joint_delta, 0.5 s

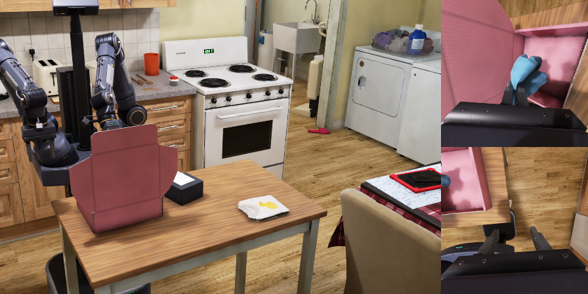R joints -37 -1 -31 115 -22 70 14, 340 -252 221, 0 0 -100, 0 -100 0, 67. L joints 94 -37 124 111 -21 26 -38, 461 -7 226, 64 0 -77, -77 1 -64, 6. Torso joints 536. Base. Camera 2041 -494 943, -79 47 -38, 50 87 3

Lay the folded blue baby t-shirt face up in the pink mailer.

L549466533466517487489501
